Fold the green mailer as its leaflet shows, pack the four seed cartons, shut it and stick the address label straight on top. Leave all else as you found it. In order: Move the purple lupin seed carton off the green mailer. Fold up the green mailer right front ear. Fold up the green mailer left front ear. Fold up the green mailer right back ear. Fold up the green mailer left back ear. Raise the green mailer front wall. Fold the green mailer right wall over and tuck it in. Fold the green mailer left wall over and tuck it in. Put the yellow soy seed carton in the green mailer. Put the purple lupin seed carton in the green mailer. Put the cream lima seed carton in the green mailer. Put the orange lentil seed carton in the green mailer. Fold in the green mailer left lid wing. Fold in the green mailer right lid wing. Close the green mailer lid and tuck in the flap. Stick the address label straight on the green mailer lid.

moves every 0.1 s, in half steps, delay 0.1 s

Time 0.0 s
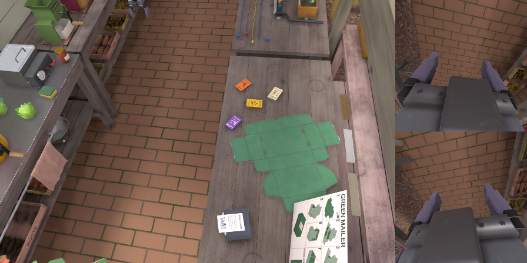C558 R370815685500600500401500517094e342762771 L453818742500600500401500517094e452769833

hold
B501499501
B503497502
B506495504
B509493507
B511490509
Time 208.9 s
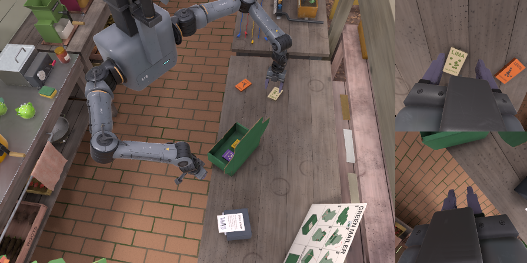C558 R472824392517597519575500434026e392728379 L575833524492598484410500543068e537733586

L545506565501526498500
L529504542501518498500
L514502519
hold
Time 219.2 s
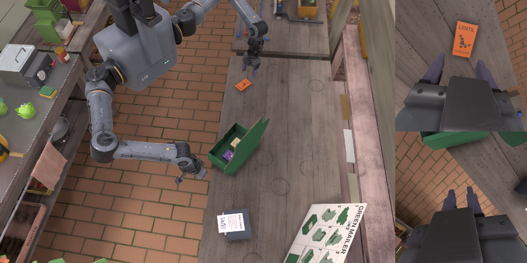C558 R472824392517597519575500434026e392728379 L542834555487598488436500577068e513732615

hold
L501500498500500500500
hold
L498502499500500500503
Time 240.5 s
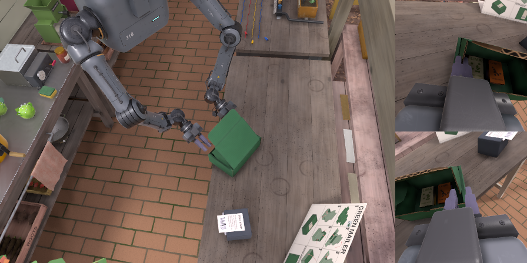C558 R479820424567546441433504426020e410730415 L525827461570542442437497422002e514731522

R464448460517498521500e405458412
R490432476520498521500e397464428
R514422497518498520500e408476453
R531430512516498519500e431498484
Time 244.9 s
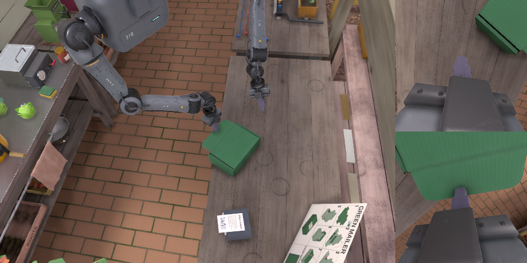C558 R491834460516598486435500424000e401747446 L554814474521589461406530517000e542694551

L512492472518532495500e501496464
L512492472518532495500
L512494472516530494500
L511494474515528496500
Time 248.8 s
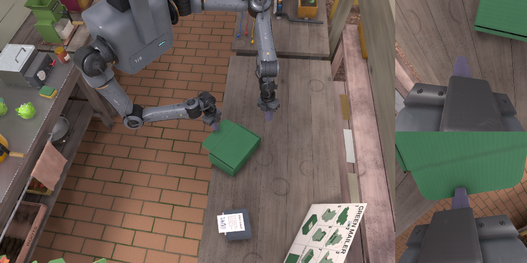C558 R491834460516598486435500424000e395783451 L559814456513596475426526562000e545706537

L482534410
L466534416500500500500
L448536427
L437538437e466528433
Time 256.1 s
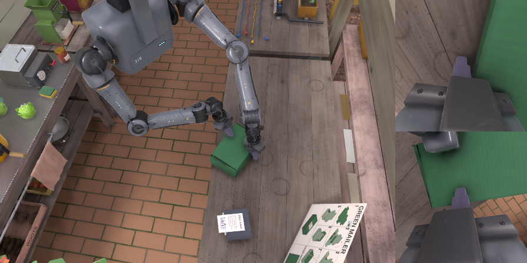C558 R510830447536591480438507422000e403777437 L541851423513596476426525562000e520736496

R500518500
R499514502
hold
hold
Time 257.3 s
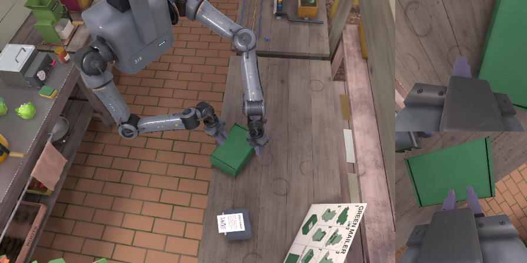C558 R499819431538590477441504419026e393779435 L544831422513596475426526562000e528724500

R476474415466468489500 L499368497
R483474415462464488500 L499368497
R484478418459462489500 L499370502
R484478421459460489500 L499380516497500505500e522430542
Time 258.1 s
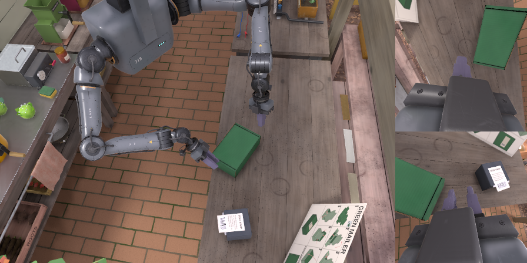C558 R490808394569562463489458410026e369752393 L542779432504593464424526559000e542694523

R485476419460460487500 L491464559480502518500
R485474416459460489500 L494482533488502511500
R485476419459462489500 L499494512494500505500
R486474422459460486500
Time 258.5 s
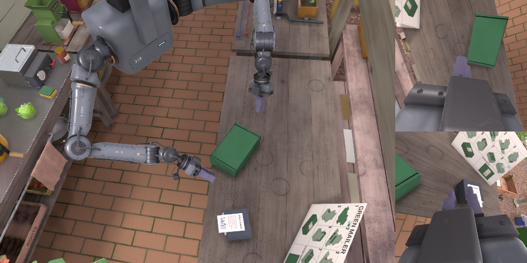C558 R487803376584544469509432427026e359742388 L540772443495588452422526557000e546695548

R484476421460460487500 L502500501
R485476419460460487500
R487476420460460487500
R486476422460462487500e528486488
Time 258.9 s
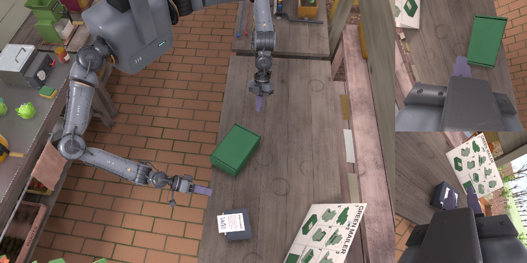C558 R484797358595528486519412456026e356737386 L541772443494588452422526557000e546696549

R486476425460462487500
R488476426462462488500
R488480433466466489500
R491484450474474492500
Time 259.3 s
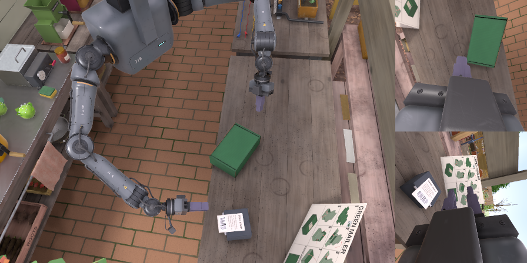C558 R480792341598518507519402490026e364735384 L541772443494588452422526557000e546696549

R494490467483484496500
R495496482491492499500
hold
hold
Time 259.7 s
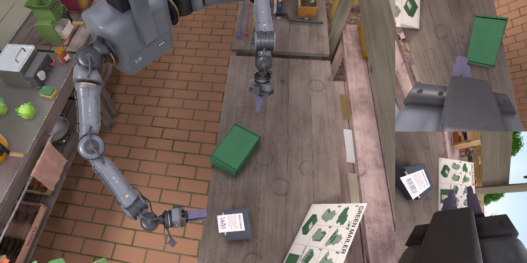C558 R479790334597516516516401503026e375737385 L541772443494588452422526557000e546696549

hold
R500502500
R500508500e500508500 L500506500e499500497
R502518501e500518500 L500518500e499510497
R502530501e500530500 L500528500e500528500
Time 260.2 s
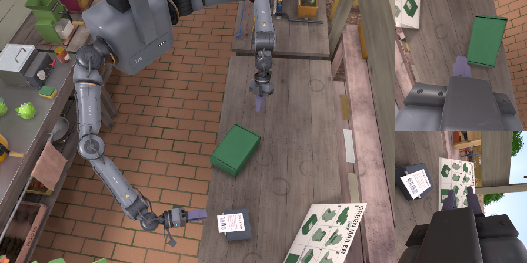C558 R479791334597516516516401503026e375738385 L541773443494588452422526557000e546696549

R500538500e500540500 L499538502e500540500
R498548499e503548502 L499548502e500546500
R498552499e507550505 L500554500e499548497
R500546500e505546503 L500548500e499544497
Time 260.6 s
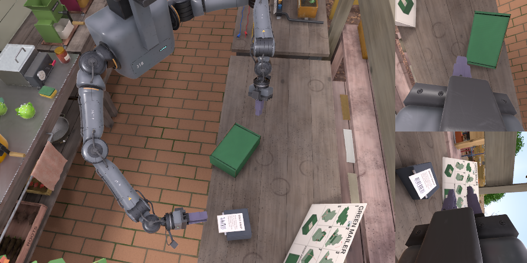C558 R479800335597516516516401503026e375747385 L541781443494588452422526557000e546704549

R500540500e502540501 L500540500e501538498
R500536500e500538500 L500536500e500536500
R500534500e498536499 L500534500e500536500
R501536498e500538500 L500536500e500538500
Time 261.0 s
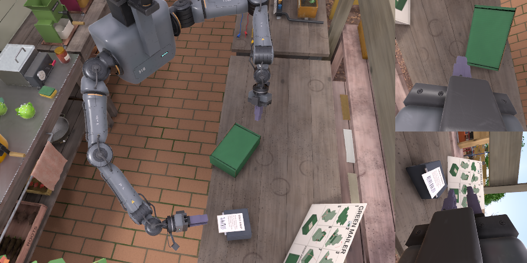C558 R479810335597516516516401503026e376756386 L541791443494588452422526557000e546713549

R500536500e500538500 L500536500e500538500
R500538500e500538500 L500538500e501538498
R500536500e498536499 L500536500e500536500
R500538500e500540500 L500538500e501538498
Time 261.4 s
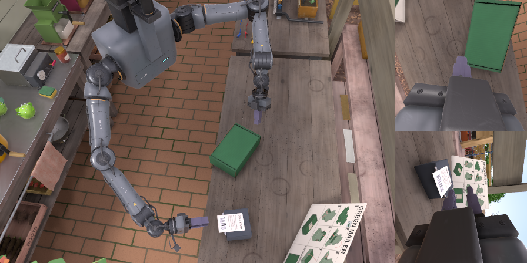C558 R479818335597516516516401503026e376764386 L541799443494588452422526557000e546721549

R500536500e500538500 L500538500e500538500
R500536500e500538500 L500536500e500538500
R500536500e498538499 L500536500e500538500
R500538500e498538499 L500538500e500538500
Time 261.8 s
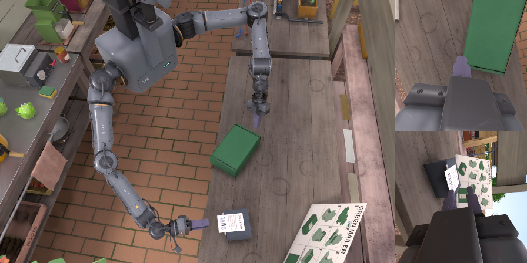C558 R479826335597516516516401503026e376773386 L541808443494588452422526557000e546729549

R500532500e495534497 L500532500e500536500
R500520500e492524497 L500520500e500526500
R500510500e494512498 L500508500e500512500
Re500504500
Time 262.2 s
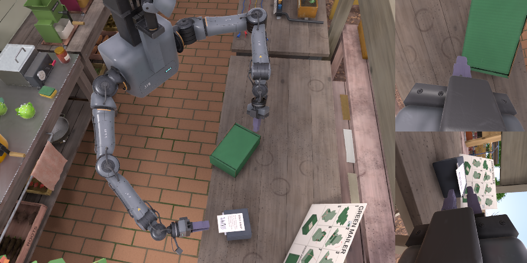C558 R479833335597516516516401503026e375780385 L541814443494588452422526557000e546737549

hold
R500500500
hold
R500502500
R510502502
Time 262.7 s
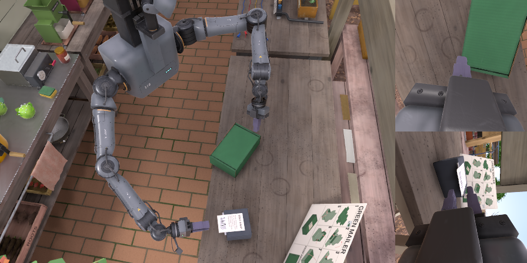C558 R479833335597516516516401503026e375780385 L541814443494588452422526557000e546737549

R527504504501500498500
R538506505
R544508506
R541508504
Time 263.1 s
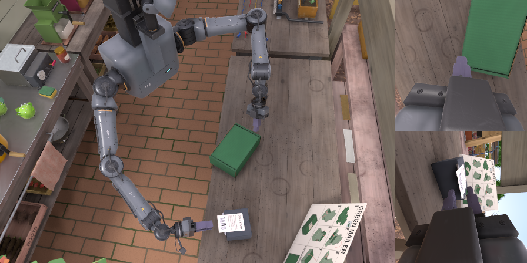C558 R484834335597515516515401503026e380782386 L541814443494588452422526557000e546737549

R535506505502500501474
R528504505
R519504504
R509502501
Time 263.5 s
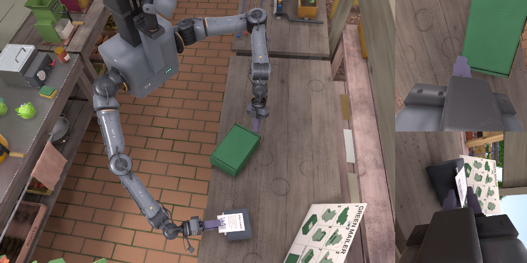C558 R492835336597516517516401502019e388784388 L541814443494588452422526557000e546737549

R503502499
hold
hold
hold
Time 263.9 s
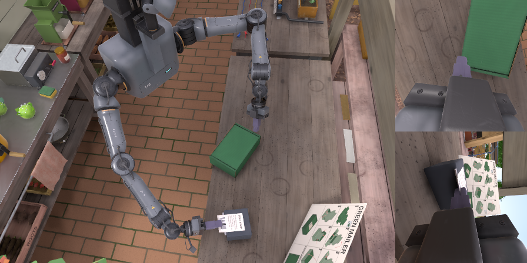C558 R493835337597515517515401502000e390784389 L540815443494588452422526557000e546737549

hold
R500502500
R498500499
R493488500
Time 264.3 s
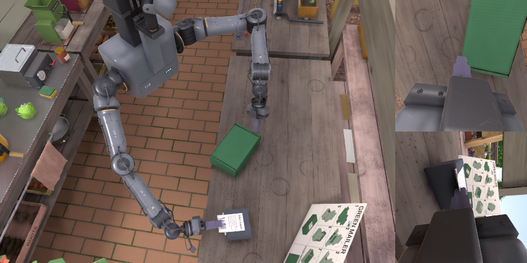C558 R493835337597515517515401501000e390784389 L541815443494588452422526557000e546737549

R487474498
R479458495
R475444497
R472438498
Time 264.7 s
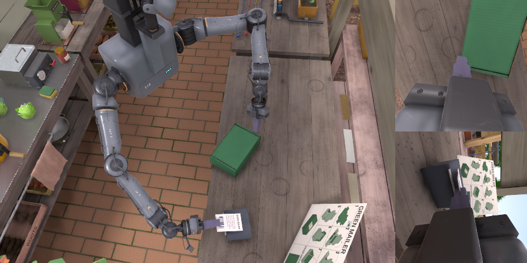C558 R491829336597516516516401502000e382779385 L541814443494588452422526557000e546737549

R472440498
R481452499
R488470499
R494486501
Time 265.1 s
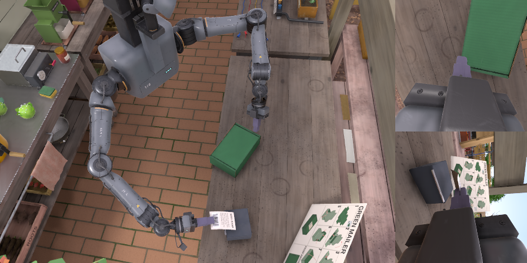C558 R485817336597516516516401502000e370770381 L540815443494588452422526557000e546737549

R497494501
hold
hold
R508502527500506500500
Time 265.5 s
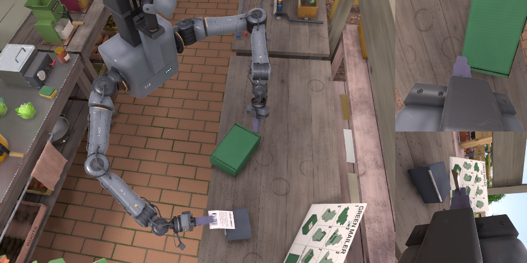C558 R485815336597516516516401502000e369769381 L541815443494588452422526557000e546737549

R515502562500514500500e457488499
R520504594500520500500e448484501
R525502615500524500500
R529502627500526500500
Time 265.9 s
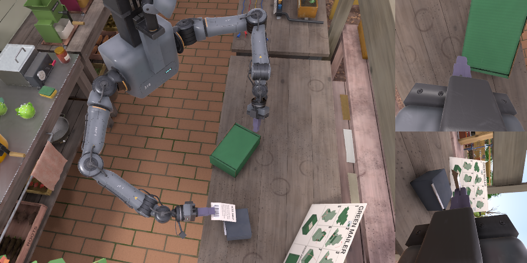C558 R487815348598516507516401501000e361767381 L540815443494588452422526557000e546737549

R531502631500526500500
R531502631502526501500
R531502631503526499500e533538508
R531502631501528498500e552552512
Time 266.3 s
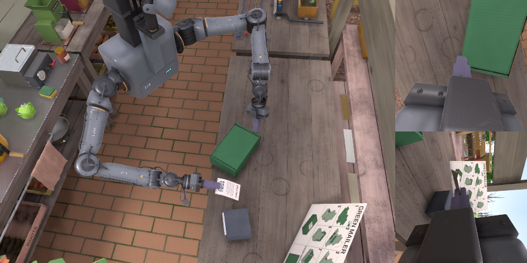C558 R494816377598517487516401497000e358771383 L541815443494588452422526557000e546737549

R532502629500528500500e572572523
R529504630500528500500e589588540
R530504628500528500500e610600562
R529506623502526501500e619604588
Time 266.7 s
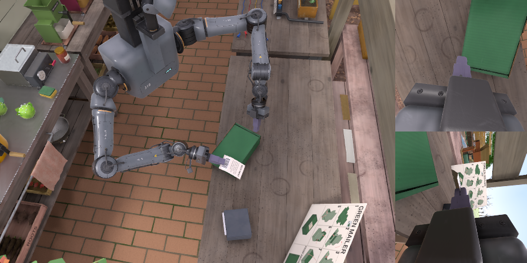C558 R501816406593516468515401493000e373786388 L541815443494588452422526557000e546737549

R528504614502524501500e609604612
R520502587500520500500e575588613
R511502554500514500500e539564591
R504502522e516534550
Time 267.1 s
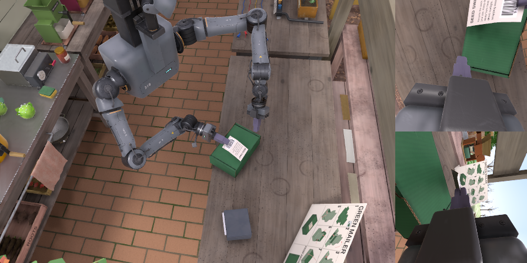C558 R506817430586518453514402489000e395807409 L541814443494588452422526557000e546737549

Re505510518
hold
R501498498498500499500
hold
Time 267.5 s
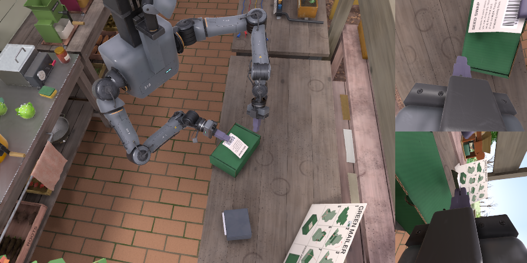C558 R507817433585518450514402489000e397811415 L541814443494588452422526557000e546737549

R500502500 L498502496
R500510500 L485506483
R502520501499502502500e489514516 L469512464
R498528503e479524530 L451520444
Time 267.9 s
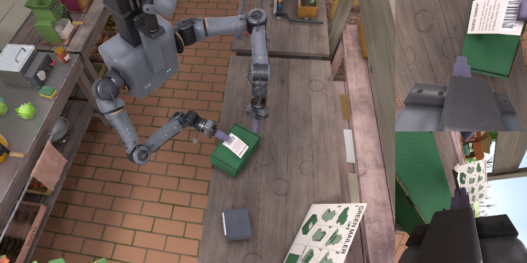C558 R507818433585517450514402489000e397811416 L539815442494588452422526557000e546738547

R495534507e474526531 L437524432
R491534506e471526531 L434528430
R491532506e469524530 L441530435
R491528506e476518525 L458536451
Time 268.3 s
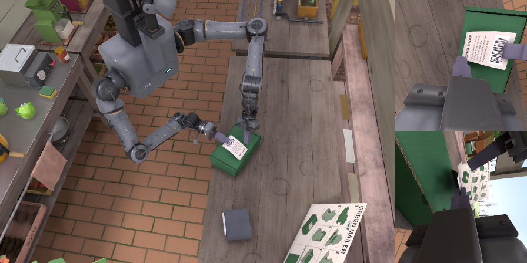C558 R506825434584518449514402490000e392817422 L527820428494588452422525557000e544740532

R493524507e480512518 L474540470
R495518504 L489542488
R498512503 L497538498
R499508502 L502530501
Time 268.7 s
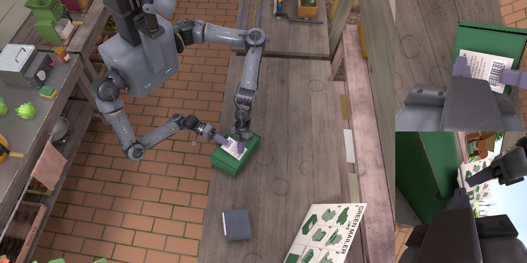C558 R505830435584517449514402490000e387820426 L520829420494588452422525557000e542745522

L502520501
R500500500 L500510500
R500500500497500501510 L500510500
R500500500497500501509
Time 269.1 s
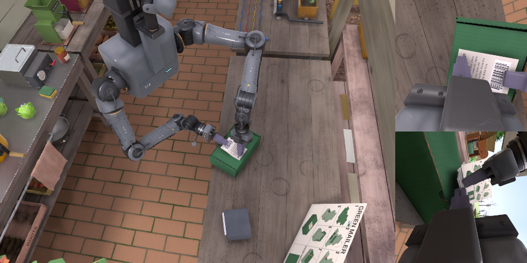C558 R504831435584517449514402490000e387820427 L520833420494588452422526557000e542747522

R500500500500500500500
hold
hold
hold
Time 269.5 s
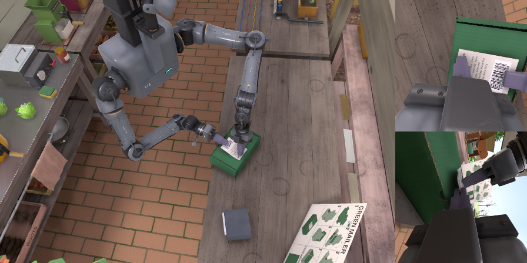C558 R504831435584517449514401490008e387820427 L520833420494588452422526557000e542747522

hold
hold
hold
hold
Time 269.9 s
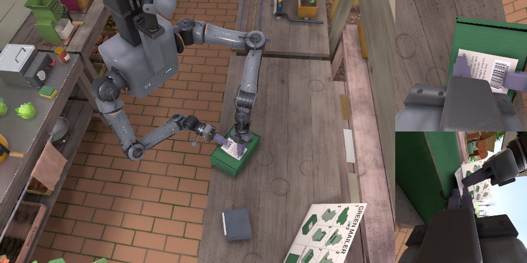C558 R505831435584517449514401490009e387820427 L520833420494588452422526557000e542747522

hold
R497498501
R493498503
R487498508
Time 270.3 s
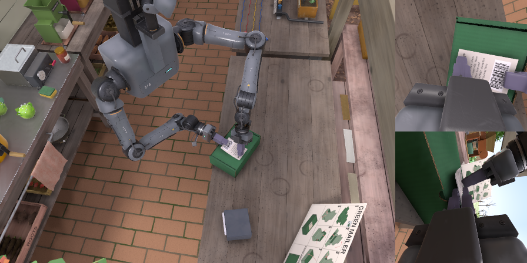C558 R505831436584517449514401490009e387820427 L520833420494588452422526557000e542747522

R480496511e481512514
R474490513e470518526 L499506502
R467484519e463518533 L499502502
R462470523e457518541 L494492505
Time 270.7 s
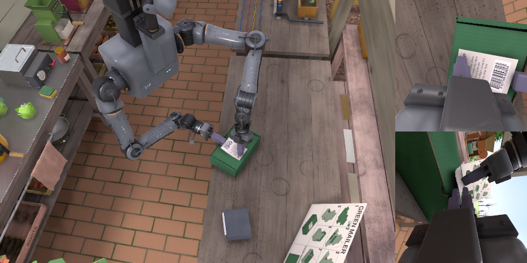C558 R501829438584517449514401490009e383822430 L520833420494588452422526557000e542747522

R458458522e451520549 L486484510
R453454511e445516547 L476484517
R451456493500500500531e448506522 L467490523
R451466469 L467502523
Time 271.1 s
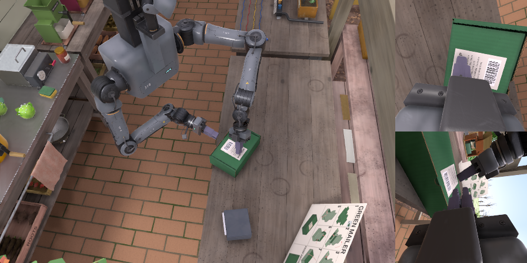C558 R491821442584518449514402490009e372826439 L517830422494588452422526557000e542746523

R453476448 L474514516
R455482439 L486520510
R456486438 L496518502
R458488441 L500512500
